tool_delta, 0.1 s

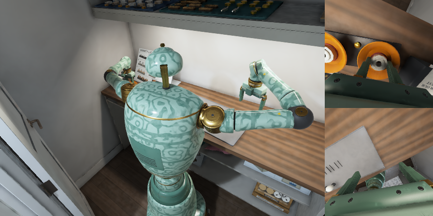R 404 685 823, -1 100 -2, 56 -1 -83, 110. L -367 862 1431, 0 100 -1, -86 0 51, 45. Base. Camera 1772, -7 63 78, 99 10 0

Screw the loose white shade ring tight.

R500500500 L500500499501499500492 B500500500
